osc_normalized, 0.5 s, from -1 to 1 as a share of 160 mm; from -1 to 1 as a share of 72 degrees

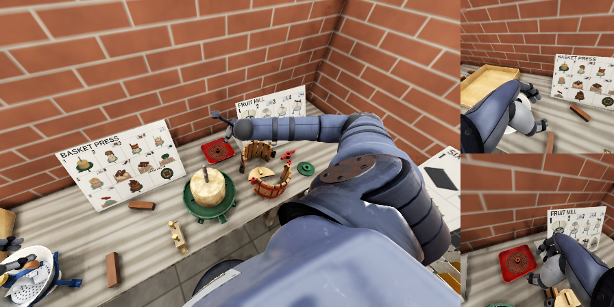R 534 -358 994, 36 23 -90, 57 -82 2, 27, tips 15 18 124, 15 76 125, 7 44 74, -10 41 65, -21 39 59. L 460 295 1091, 21 -46 -86, -91 -42 0, 43, tips 15 -18 124, 24 -76 125, 6 -76 125, -10 -40 66, -21 -39 60. Base. Head -38 52. Camera 109 -46 1547, 49 -38 -79, -61 -79 0

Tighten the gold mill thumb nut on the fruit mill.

[-0.305, 0.036, 0.436, 0.000, 0.000, 0.000, 0.44, 0.000, 0.000, 0.000, 0.000, 0.000, 0.000, 0.000, 0.000, 0.000, 0.000, 0.000, 0.000, 0.000, 0.000, 0.000, 0.000, 0.000, 0.000, 0.000, 0.000, 0.000, 0.11, 0.000, 0.000, 0.000, 0.000, 0.000, 0.000, 0.000, 0.000, 0.000, 0.000, 0.000, 0.000, 0.000, 0.000, 0.000, 0.000, 0.000, 0.000, 0.000, 0.000]
